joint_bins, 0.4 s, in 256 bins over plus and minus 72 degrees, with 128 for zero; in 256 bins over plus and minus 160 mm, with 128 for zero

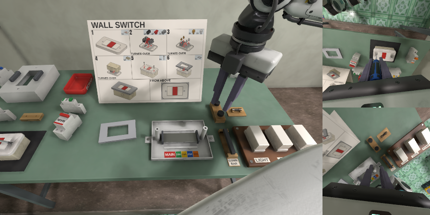R joints 120 74 -103 126 -74 97 123, 340 -311 147, 0 0 -100, -95 -33 0, 26. L joints 120 62 -115 104 -78 72 30, 506 294 142, 25 -16 -95, 16 98 -13, 25. Torso joints 339. Base. Head -25 48. Camera 141 -33 456, 61 -28 -74, -42 -91 0

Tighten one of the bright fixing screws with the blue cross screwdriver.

128 128 128 128 128 128 128 52 124 127 131 120 135 130 99 0 128 128 128 128 128 128
